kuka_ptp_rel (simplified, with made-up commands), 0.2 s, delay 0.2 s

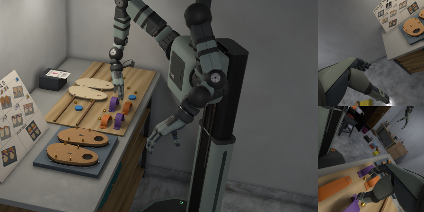R joints 135 28 -40 128 -43 -24 -120, 283 -302 107, -3 1 -100, 15 99 1, 55, tips 13 6 104, 20 73 105, 6 73 105, -9 34 56. L joints 159 2 -75 134 -57 -13 -44, 327 416 297, -1 -1 -100, -100 -1 1, 81, tips 13 10 103, 18 -89 104, 3 -90 105, -11 -90 102. Torso joints 765. Base. Camera 765 1451 1051, -32 -82 -48, -94 32 9

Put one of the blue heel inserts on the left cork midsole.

R: PTP_REL {A1 -2.54, A2 5.81, A3 -6.03, A4 -5.06, A5 -1.50, A6 -4.58, A7 -8.52}
R: GRIP(54.8)
